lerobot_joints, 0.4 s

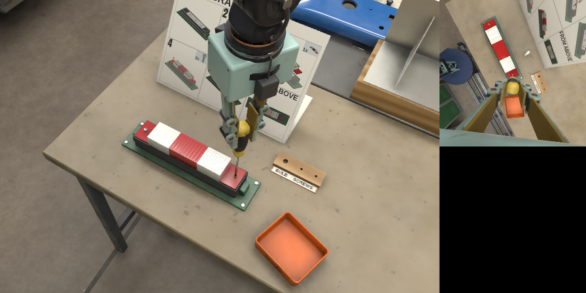R joints 26 33 101 0 46 97, 719 -328 239, 0 0 -100, 84 -54 0, 30. Torso joints 148. Camera 286 -509 890, 49 26 -83, 51 -86 3
{"j1.pos": 25.6, "j2.pos": 33.4, "j3.pos": 100.9, "j4.pos": 0.4, "j5.pos": 45.8, "j6.pos": 96.9, "grip.pos": 17, "t1.pos": 147.8}

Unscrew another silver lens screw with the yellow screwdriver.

{"j1.pos": 25.4, "j2.pos": 33.7, "j3.pos": 100.4, "j4.pos": 0.0, "j5.pos": 46.2, "j6.pos": 58.3, "grip.pos": 12, "t1.pos": 147.7}
